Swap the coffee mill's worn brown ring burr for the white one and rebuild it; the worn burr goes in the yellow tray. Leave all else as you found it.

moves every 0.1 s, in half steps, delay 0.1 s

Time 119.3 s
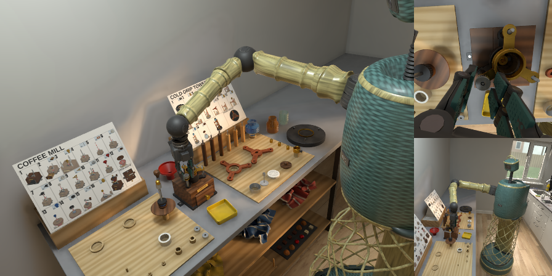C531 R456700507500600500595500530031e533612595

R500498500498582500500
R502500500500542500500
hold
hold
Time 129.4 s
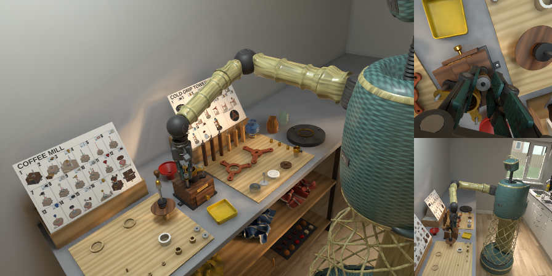C531 R456700507500600500401500483023e533616596

R502500498502398500500
R502500498500396498500e502506504
R502500498500396498500
R502498498502396498500e498506498
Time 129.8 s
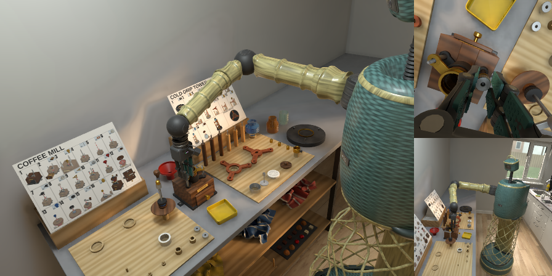C531 R456700507499600500441500419023e534616596

R502498498502396498500
R502498498500396498500e500504500
R502498498500400500500e502510504
R502498498500432500500
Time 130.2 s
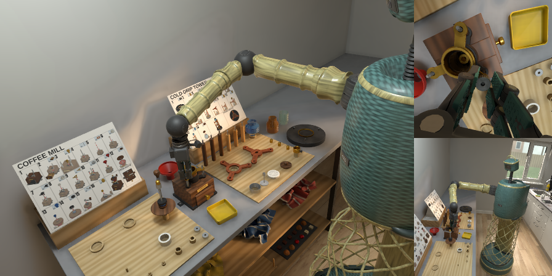C531 R456700507500600500515500401023e534617596

R502498500500472500500
hold
hold
R502498498500512500508
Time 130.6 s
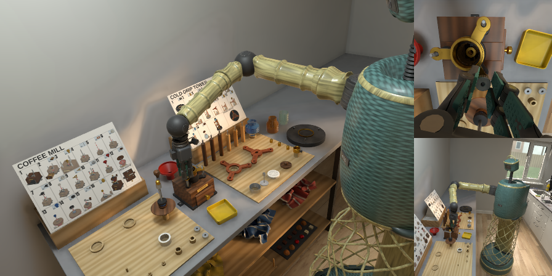C531 R456700507499600500544500410023e534618597

R502498498500528500500
R500500498500558500500e500498500
R500500500500586500500
R500500500500600500500e500500500
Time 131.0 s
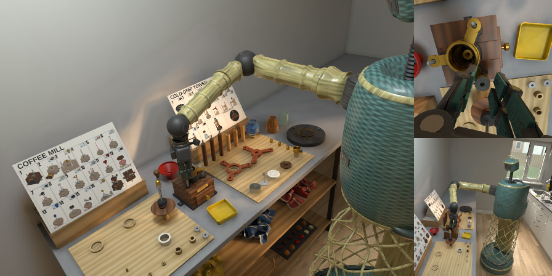C531 R457700507500600500523500403031e534617596

R500498498500602500500
R500498498500602500500e500498500
R500498498500602502500
R500500500500600502500e502496502
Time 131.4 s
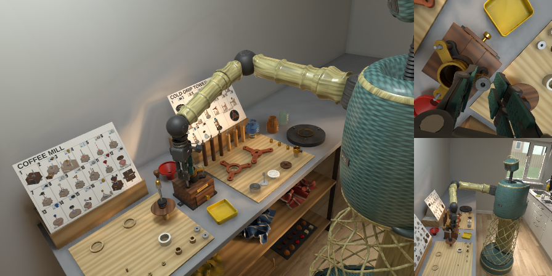C531 R456700507500600500450500413031e533616596

R500498500498600502500e502498502
R500500500498602500500e500502500
R500498500500602500500
R502500498500602500500e500498500
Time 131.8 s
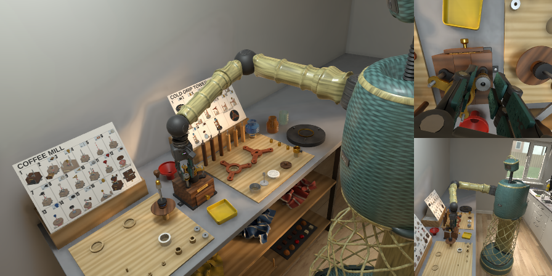C531 R456700507500600500404500471031e534616596

R502498498500602500500
R502500500500602500500e500500500
R500500500500602502500
R500500498498600502500e500500500
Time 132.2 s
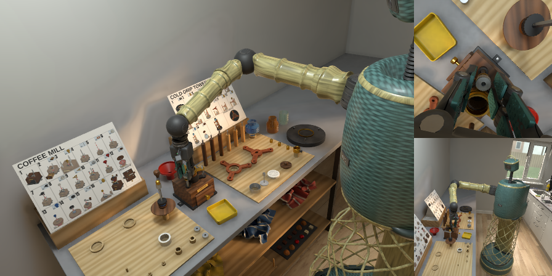C531 R456700507500600500411500545031e533615596

R500498498498600500500
R502500500500602500500e500500500
R500500500500602500500
R500500498500602500500e500498500
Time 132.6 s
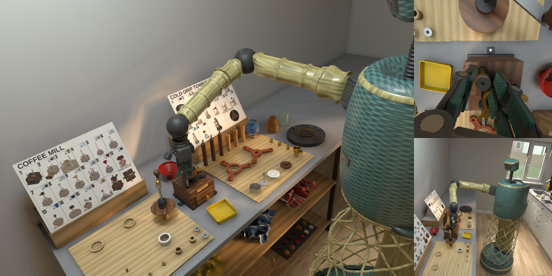C531 R456700507500600500466500594031e533614596

R500498498500602502500
R502500500500600502500e502494502
R500498500498600500500
R500498498498602500500e502496502
